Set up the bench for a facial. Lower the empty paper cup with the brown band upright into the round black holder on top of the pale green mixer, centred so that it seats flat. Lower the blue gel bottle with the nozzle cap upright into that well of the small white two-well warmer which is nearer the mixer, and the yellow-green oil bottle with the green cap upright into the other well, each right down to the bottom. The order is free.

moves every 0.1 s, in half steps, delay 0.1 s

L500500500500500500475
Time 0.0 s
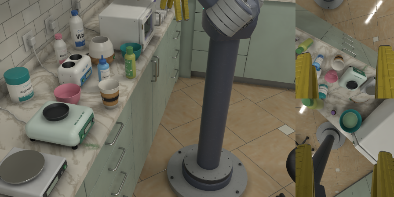C535 R489627638500600500463500593110e481586722 L528613541500600500537500407110e560584467

L489512511500494498500
L472532526503486492500
L452550542505476488500
L441562551507470489500
L439566557509468489500
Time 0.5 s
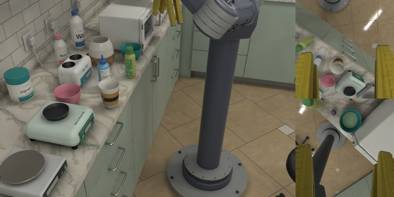C535 R489627638500600500463500593110e481586722 L520621548506600503549499413101e551588470

L437568557511468489500
L437568557511468489500
L437568557513468489500
L437568559513468491500
L435568558513466491500
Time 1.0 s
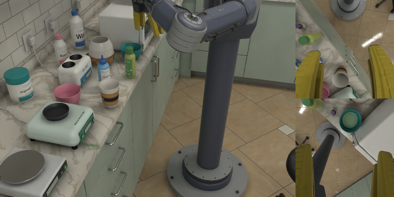C535 R489627638500600500463500593110e481586722 L503640563516597516573499431086e532603479

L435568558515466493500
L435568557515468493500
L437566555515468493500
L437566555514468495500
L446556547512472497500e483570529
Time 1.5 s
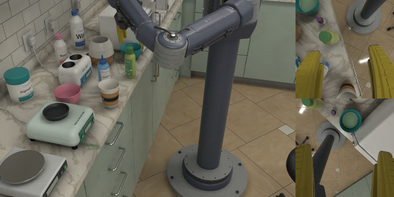C535 R489627638500600500463500593110e481586722 L486658579517593532590499457086e521622488

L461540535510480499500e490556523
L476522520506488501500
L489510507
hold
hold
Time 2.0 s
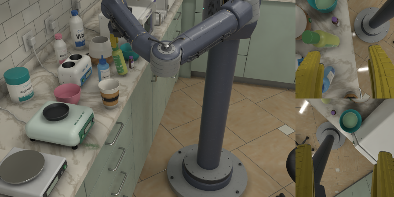C535 R489627638500600500463500593110e481586722 L478666586514591540595499469086e518634494

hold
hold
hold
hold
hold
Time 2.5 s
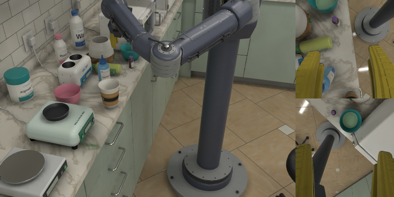C535 R489627638500600500463500593110e481586722 L478666586514591540595500469086e518634493

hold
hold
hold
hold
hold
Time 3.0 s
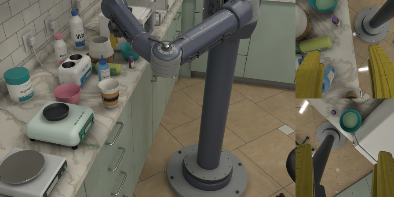C535 R489627638500600500463500593110e481586722 L478666586514591540595500469086e518634493

L493506505498486502484
L487514511494470503500
L487516513492466501500
L487516513490466501500
L487518513490466501500
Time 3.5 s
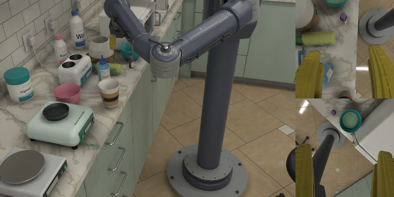C535 R489627638500600500463500593110e481586722 L476669588505593537599500489084e518636494

L485518511490466501500
L485518511490464499500
L487516511492466499500
L487516511492466499500
L487516511490466497500
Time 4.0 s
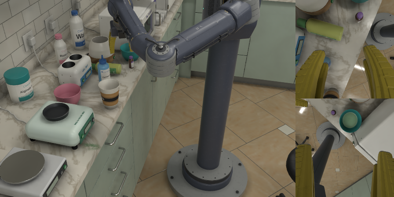C535 R489627638500600500463500593110e481586722 L472674591494596529598500521071e514637499

L487516513490466497500
L487518513490466497500
L487518511492466497500
L487516511492466495500e483510531
L487516511492466495500
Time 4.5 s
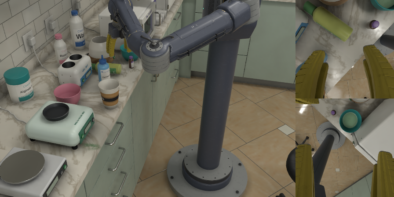C535 R489627638500600500463500593110e481586722 L468678594490598518586500552071e510638506

L487516513492466495500
L487516513493466493500
L487516511493466493500
L487518511493466493500
L487518511495466493500
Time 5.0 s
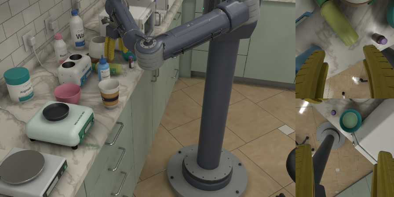C535 R489627638500600500463500593110e481586722 L465683597492599507564500577071e505639515

L487516513495466492500
L487516513495466492500e485490529
L487516513495466492500
L487516511497468492500
L487518511497468492500e490502523
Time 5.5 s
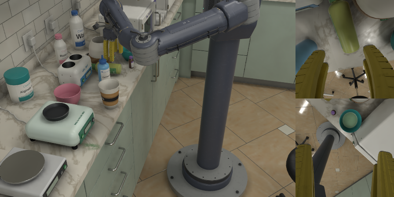C535 R489627638500600500463500593110e481586722 L461688601500600501534500594071e500640524

L487518513499470494500e490496523
L484520517498482496500
L480524516
L487516513
hold
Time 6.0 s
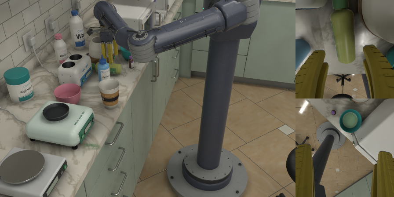C535 R489627638500600500463500593110e481586722 L457693605503600499520500598071e498640530

L500500500
hold
L500504500
L500520500
L500538500
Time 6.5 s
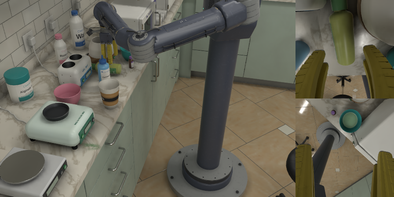C535 R489627638500600500463500593110e481586722 L457694605503600499520500598071e498641531

L500550500
L500552500
L500546500
L500532502
L500518500
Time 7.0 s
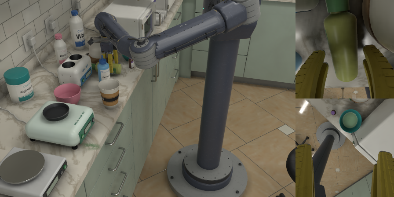C535 R489627638500600500463500593110e481586722 L457706605503600499520500598071e500648532

hold
L500500500
L500498500500502500464
L500500500
L500500500
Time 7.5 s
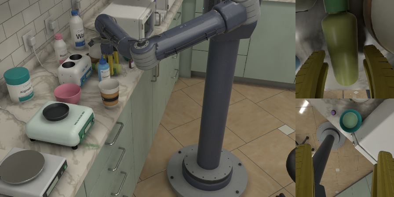C535 R489627638500600500463500593110e481586722 L457708605503600499521500598071e500649532

hold
hold
hold
hold
hold
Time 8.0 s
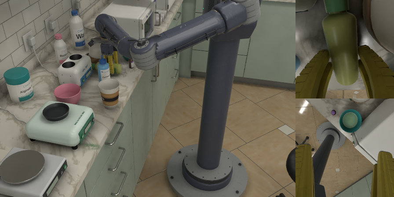C535 R489627638500600500463500593110e481586722 L457708605503600499521500598049e500649532

hold
L525490490500508500500
L552480476500516500500
L558484461500522500500
L548498452500524498500
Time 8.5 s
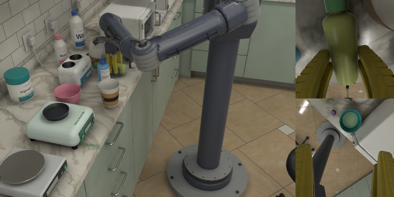C535 R489627638500600500463500593110e481586722 L464705601502600499529500596048e502648527

L534510461500516498500e524510458
L520516478500506498528e518516476
L509512491
hold
hold
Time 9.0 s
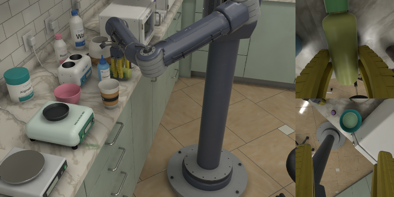C535 R489627638500600500463500593110e481586722 L470708594503600499538500593048e506649518

L500502500500500500500
hold
hold
hold
hold
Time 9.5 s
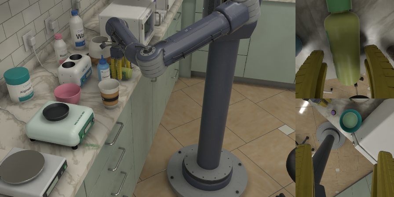C535 R489627638500600500463500593110e481586722 L470708594503600499538500593075e506649517

hold
hold
hold
hold
hold
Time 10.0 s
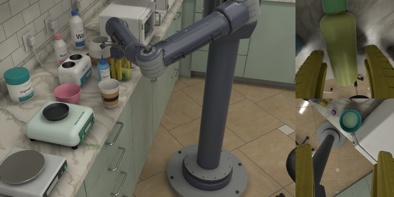C535 R489627638500600500463500593110e481586722 L470708594503600499538500593075e506649517

hold
hold
hold
L479500506495500488497
L459500514488502473500
L450498520485502467500
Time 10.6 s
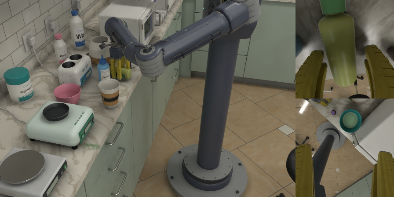C535 R489626638500600500463500593110e481586722 L469708595507600498538500593075e505648520

L450498520485502467500
L454498516489502471500
L463498515490502477500
L477498506493500489500
hold
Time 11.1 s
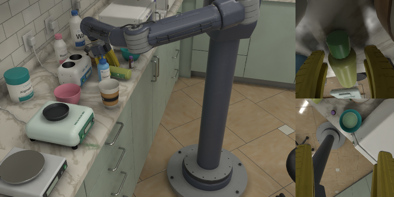C535 R489627638500600500463500593110e481586722 L456708600536592485540499592073e493637548

hold
L500500500500500500462
hold
hold
hold
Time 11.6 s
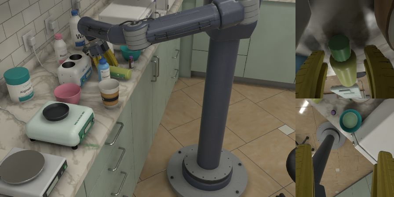C535 R489627638500600500463500593110e481586722 L455707600536592485539500592071e493637548

hold
hold
hold
hold
hold
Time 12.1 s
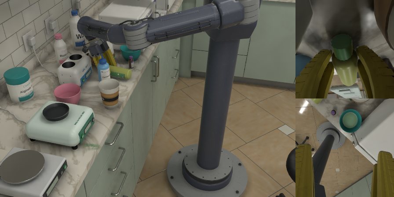C535 R489627638500600500463500593110e481586722 L455707600536592485539500592045e493637548

L502482502501504506500
L502460504505506510500
L498446504510510519500
L498446504512514523500
L497446506514518525500e511488449
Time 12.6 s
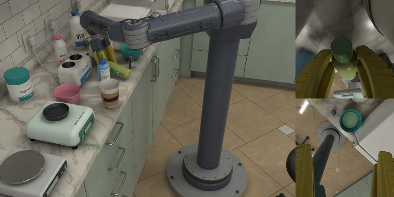C535 R489627638500600500463500593110e481586722 L455700600527595487544500590044e493633542

L497448506516518525500
L497448506516516523500
L497448506518516524500
L497448506518518524500
L498448504518518524500
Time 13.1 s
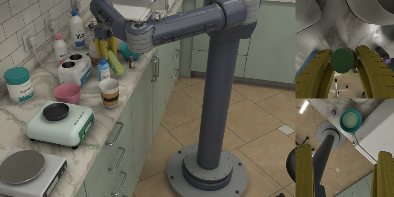C535 R489627638500600500463500593110e481586722 L454686602502600499558500582044e497630528

L497448506520518524500
L497448508522518522500
L495448506522516522500
L494448503522516522500
L488448503522518520500
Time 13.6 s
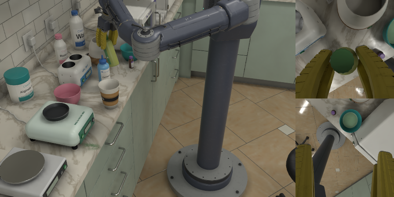C535 R489627638500600500463500593110e481586722 L453672604480596520571500571044e502631516

L482450502522518520500e521528472
L476454500524516520500e522534474
L470460497524518518500
L462464493524518518500
L459470492526518518500
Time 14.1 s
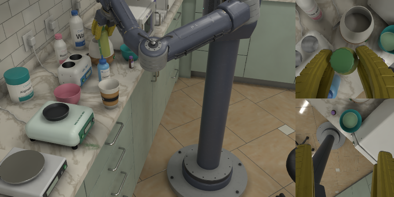C535 R489627638500600500463500593110e481586722 L448659604469584544581500558044e508638508

L455478490529516517500
L453484490529516515500
L451490490527516514500
L451492488527516514500
L451496488529516515500
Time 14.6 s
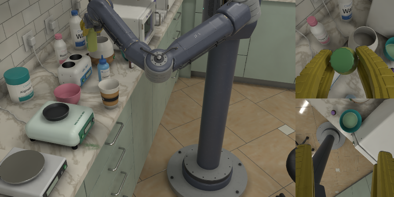C535 R489627638500600500463500593110e481586722 L435653601467565569590500544044e513649507

L451500486529516513500
L451502488527516510500
L451502488525514510500
L453502488515508507500
L459504486
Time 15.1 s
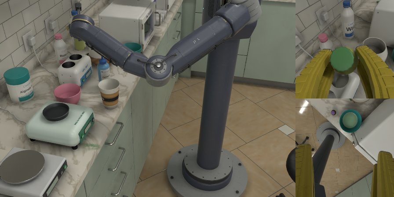C535 R489627638500600500463500593110e481586722 L420654598474539588596500528044e511657515

L475500492
hold
hold
hold
L500500502486500495500
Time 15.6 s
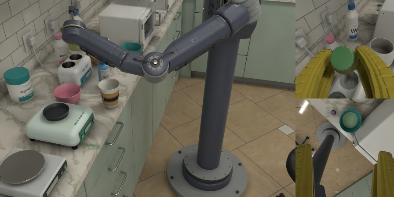C535 R489627638500600500463500593110e481586722 L416654596474539588596501528044e509656516

L500500504475500492500
L498498504469500491500
L498500502469500491500
L498500502469500489500
L500500502469500489500
